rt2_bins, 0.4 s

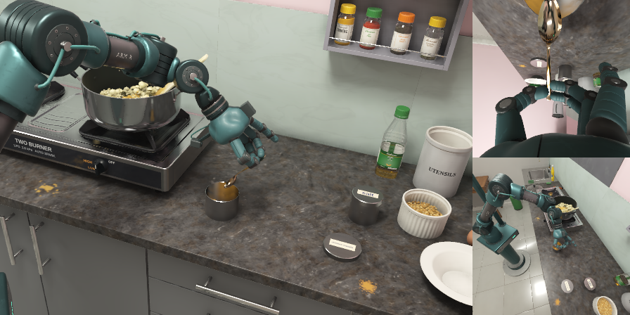R 718 147 162, 53 -43 -73, 58 81 -6, 1, tips 0 -14 129, 35 82 143, 12 6 131, -12 6 131, -35 85 142. Camera 235 -664 749, 39 75 -53, 90 -43 6

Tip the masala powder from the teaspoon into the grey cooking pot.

0 126 129 111 120 125 121 255 128 128 128 128 128 128 128 128 128 128 128 128 128 126 129
